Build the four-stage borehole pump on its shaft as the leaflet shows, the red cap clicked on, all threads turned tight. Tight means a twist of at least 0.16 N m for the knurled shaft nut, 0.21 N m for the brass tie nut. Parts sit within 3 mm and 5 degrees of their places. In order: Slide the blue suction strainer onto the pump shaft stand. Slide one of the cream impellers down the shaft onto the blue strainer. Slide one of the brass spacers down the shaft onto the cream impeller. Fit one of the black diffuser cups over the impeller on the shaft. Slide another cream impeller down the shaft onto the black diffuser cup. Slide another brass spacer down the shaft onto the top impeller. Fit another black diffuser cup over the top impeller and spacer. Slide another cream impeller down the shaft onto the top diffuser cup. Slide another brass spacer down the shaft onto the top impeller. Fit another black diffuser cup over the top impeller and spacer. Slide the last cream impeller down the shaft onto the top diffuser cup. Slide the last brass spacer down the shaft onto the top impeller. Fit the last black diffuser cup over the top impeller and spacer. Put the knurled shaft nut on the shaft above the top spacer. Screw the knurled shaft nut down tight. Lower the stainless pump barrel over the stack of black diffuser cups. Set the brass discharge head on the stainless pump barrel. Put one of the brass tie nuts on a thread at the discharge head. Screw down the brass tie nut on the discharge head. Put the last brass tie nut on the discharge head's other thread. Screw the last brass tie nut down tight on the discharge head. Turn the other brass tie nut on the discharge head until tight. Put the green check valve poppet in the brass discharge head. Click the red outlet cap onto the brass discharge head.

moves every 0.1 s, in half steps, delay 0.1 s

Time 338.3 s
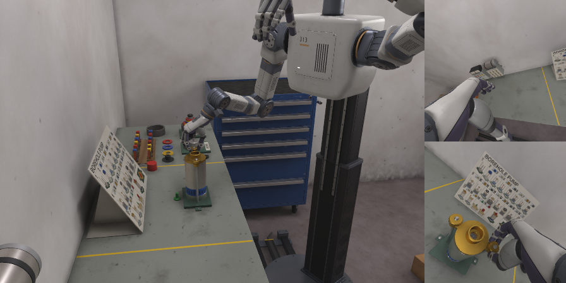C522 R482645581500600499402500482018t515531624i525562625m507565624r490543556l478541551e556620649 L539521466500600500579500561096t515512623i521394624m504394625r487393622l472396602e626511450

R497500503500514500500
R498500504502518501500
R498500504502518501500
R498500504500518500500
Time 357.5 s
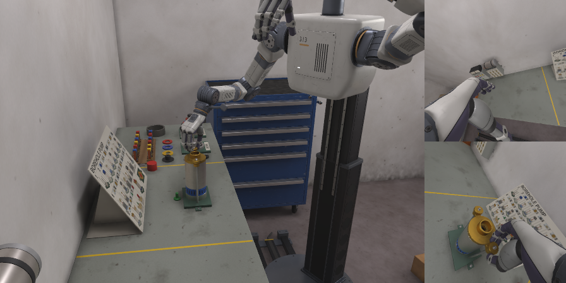C522 R482645581500600500433500426021t515528624i523564625m506563625r490541565l479539559e542606668 L539521466500600500579500561096t515512623i521394624m504394625r487393622l472396602e626511450

Rt503523492i499489496m500488495r500500497l501501497
Rr500500497l501500497
R501498498500506500500i498488496m500488495l500500498
R501498498500512500500r500500497l500500498
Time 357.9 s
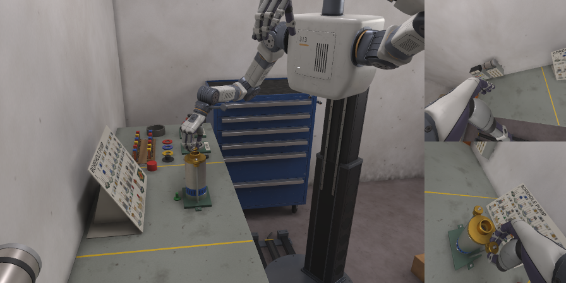C522 R482645581500600500432500427019t515529624i524563625m506563625r490540561l479539555e542606668 L539521466500600500579500561096t515512623i521394624m504394625r487393622l472396602e626511450

R501498498500516500500
R500498500500516500500t504526490i498487496m499486494r500501497l500501498
R500500500500516500500t505530488i497486495m499484493l500501498
R500500500500518500500t507533486i497485494m499482492
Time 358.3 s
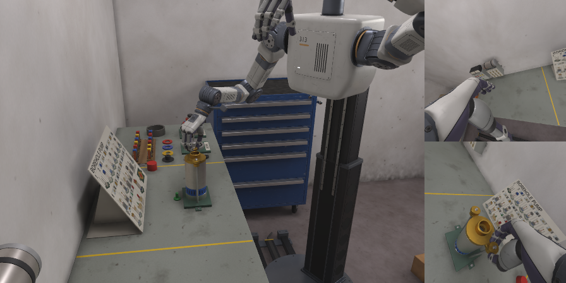C522 R482645581500600499424500435018t512529624i524562625m507563625r490541558l479540552e545609665 L539521466500600500579500561096t515512623i521394624m504394625r487393622l472396602e626511450

R500498500500518500500r500501499l500501499
R500498500500516500500
R500500500500516500500t510532486r499501499l500501499
R500500500500518500500
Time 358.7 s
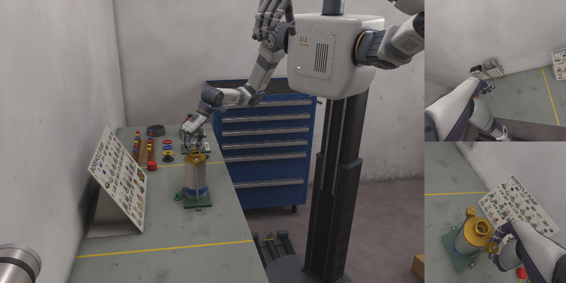C522 R482645581500600499417500444018t511529624i524561624m509563625r490542557l478541551e548612662 L539521466500600500579500561096t515512623i521394624m504394625r487393622l472396602e626511450

R500498500500518500500
R500500500500516500500t512533486i497486495m496481491r500501499
R500500500500518500500
R500500500502518501500
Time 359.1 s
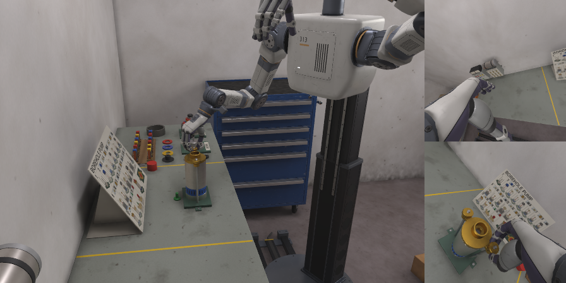C522 R482645580500600499411499454017t515530624i523561624m504564626r490543556l478542551e550615659 L539521466500600500579500561096t515512623i521394624m504394625r487393622l472396602e626511450

R498500504503518499500
R498500506501518498500t505531486
R498500506500518500500
R498500506502518501500
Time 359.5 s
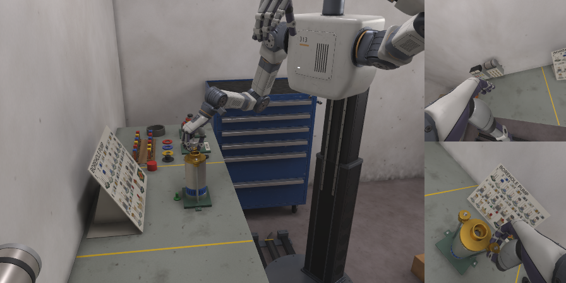C522 R482645580500600499407500464017t517530624i523560624m503564626r490543556l478542551e553617655 L539521466500600500579500561096t515512623i521394624m504394625r487393622l472396602e626511450

R498500506502518501500t504531487m502480490
R498500506500518500500
R498500504500512500500
hold
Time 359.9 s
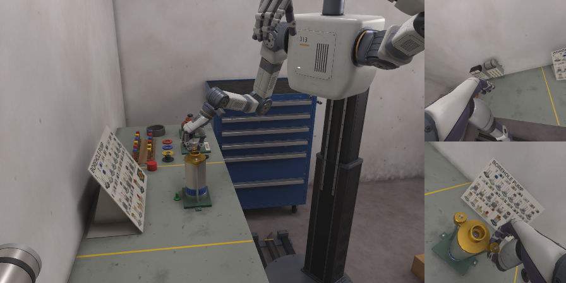C522 R482645580500600499404500473017t515530624i523560624m507565626r490543556l478542551e554619651 L539521466500600500579500561096t515512623i521394624m504394625r487393622l472396602e626511450

hold
Rt504524491i499491497m498483492
Rt501508498i500497499m499494498
Rt500499500i500501500m500501500
Rt500497500i499503500m501503500
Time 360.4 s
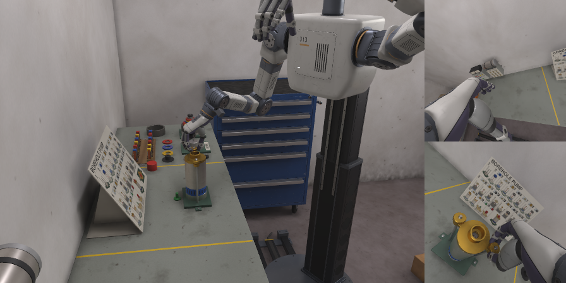C522 R482645580500600499403500474019t515529624i524560624m506565626r490543556l478542551e554619651 L539521466500600500579500561096t515512623i521394624m504394625r487393622l472396602e626511450

Rt500496500i500505500m501505500
Rt500491500i500511500m500508499r500498504l500499504
R501500503t500493500i500512500m500506499r500499504l500499503
Rt500496501i500508501m499502500r500498507l501498505
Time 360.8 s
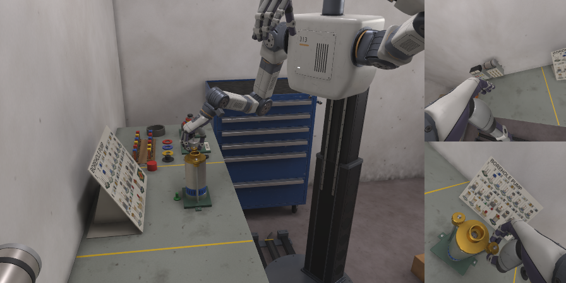C522 R482645581500600499403500474034t515522624i524569625m507572625r490542558l478541553e554619651 L539521466500600500579500561096t515512623i521394624m504394625r487393622l472396602e626511450

Ri500501501l500500503
Rt500501500r500500504l500501503
Rr500500502l500500502
Rr500500502
